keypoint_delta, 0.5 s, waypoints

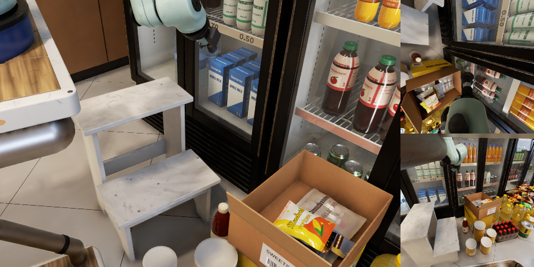R 38 371 873, 40 74 55, 34 -67 66, 40. Camera 1145, 1 60 80, 100 -1 0

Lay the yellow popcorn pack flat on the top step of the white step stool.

R631531407516506468559509427
